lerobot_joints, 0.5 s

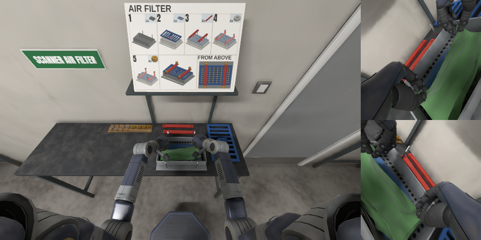R joints -24 8 21 82 18 -51 -31, 512 -99 76, 10 5 -99, 89 45 11, 1, tips 14 50 122, 21 63 126, 4 68 124, -13 61 122, -28 63 109. L joints -11 6 4 83 18 -49 -28, 503 93 71, 10 -5 -99, -88 46 -11, 1, tips 14 -43 123, 22 -54 126, 4 -65 124, -12 -54 122, -28 -56 109. Torso joints 791. Base. Head 0 49. Camera 111 0 789, 66 0 -75, 0 -100 0
{"right_j1.pos": -24.4, "right_j2.pos": 7.7, "right_j3.pos": 20.6, "right_j4.pos": 82.5, "right_j5.pos": 17.9, "right_j6.pos": -50.5, "right_j7.pos": -30.5, "right_grip.pos": 1, "right_thumb_x.pos": 14.5, "right_thumb_y.pos": 49.5, "right_thumb_z.pos": 122.3, "right_index_x.pos": 20.8, "right_index_y.pos": 62.6, "right_index_z.pos": 125.9, "right_middle_x.pos": 4.5, "right_middle_y.pos": 68.1, "right_middle_z.pos": 124.1, "right_ring_x.pos": -12.8, "right_ring_y.pos": 60.6, "right_ring_z.pos": 121.9, "right_little_x.pos": -27.5, "right_little_y.pos": 63.0, "right_little_z.pos": 109.0, "left_j1.pos": -11.3, "left_j2.pos": 5.7, "left_j3.pos": 4.0, "left_j4.pos": 83.1, "left_j5.pos": 18.1, "left_j6.pos": -48.6, "left_j7.pos": -27.5, "left_grip.pos": 1, "left_thumb_x.pos": 14.2, "left_thumb_y.pos": -43.1, "left_thumb_z.pos": 122.9, "left_index_x.pos": 22.0, "left_index_y.pos": -54.1, "left_index_z.pos": 126.5, "left_middle_x.pos": 4.5, "left_middle_y.pos": -64.5, "left_middle_z.pos": 124.0, "left_ring_x.pos": -12.3, "left_ring_y.pos": -54.3, "left_ring_z.pos": 121.8, "left_little_x.pos": -27.7, "left_little_y.pos": -55.7, "left_little_z.pos": 109.2, "t1.pos": 790.5, "forward.pos": 0.0, "left.pos": 0.0, "turn_left.pos": 0.0, "pan.pos": 0.1, "tilt.pos": 48.7}

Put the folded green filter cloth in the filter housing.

{"right_j1.pos": -23.5, "right_j2.pos": 8.8, "right_j3.pos": 20.8, "right_j4.pos": 77.5, "right_j5.pos": 20.5, "right_j6.pos": -45.3, "right_j7.pos": -34.2, "right_grip.pos": 0, "right_thumb_x.pos": 16.4, "right_thumb_y.pos": 59.1, "right_thumb_z.pos": 118.1, "right_index_x.pos": 20.2, "right_index_y.pos": 53.6, "right_index_z.pos": 123.0, "right_middle_x.pos": 4.5, "right_middle_y.pos": 68.2, "right_middle_z.pos": 123.9, "right_ring_x.pos": -12.8, "right_ring_y.pos": 60.6, "right_ring_z.pos": 121.9, "right_little_x.pos": -27.1, "right_little_y.pos": 63.3, "right_little_z.pos": 108.7, "left_j1.pos": -10.9, "left_j2.pos": 6.3, "left_j3.pos": 4.1, "left_j4.pos": 79.1, "left_j5.pos": 20.2, "left_j6.pos": -43.6, "left_j7.pos": -30.1, "left_grip.pos": 0, "left_thumb_x.pos": 16.2, "left_thumb_y.pos": -54.6, "left_thumb_z.pos": 118.2, "left_index_x.pos": 20.2, "left_index_y.pos": -41.2, "left_index_z.pos": 121.4, "left_middle_x.pos": 4.4, "left_middle_y.pos": -64.5, "left_middle_z.pos": 124.1, "left_ring_x.pos": -12.3, "left_ring_y.pos": -54.2, "left_ring_z.pos": 121.8, "left_little_x.pos": -27.6, "left_little_y.pos": -56.6, "left_little_z.pos": 109.2, "t1.pos": 790.5, "forward.pos": 0.0, "left.pos": 0.2, "turn_left.pos": 0.0, "pan.pos": 0.0, "tilt.pos": 48.7}
